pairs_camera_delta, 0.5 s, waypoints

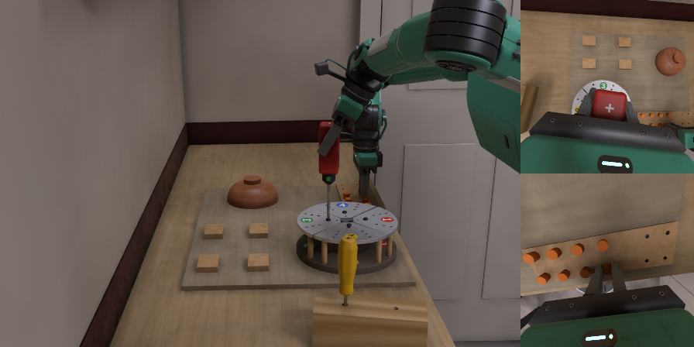R 279 52 1685, 1 95 32, 0 -32 95, 17. L 137 -59 1328, -47 81 36, 16 -32 93, 42. Base. Camera 635, -2 -95 -32

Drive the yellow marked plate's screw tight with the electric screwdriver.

R: position x=+0 y=+0 z=+0 rotation rx=-0.1 ry=+0.0 rz=+0.1 grip=-17 | L: position x=+0 y=-14 z=-5 rotation rx=-0.2 ry=-3.6 rz=-1.6 grip=-10 | base forward=+0 left=+0 turn_left=+0.0
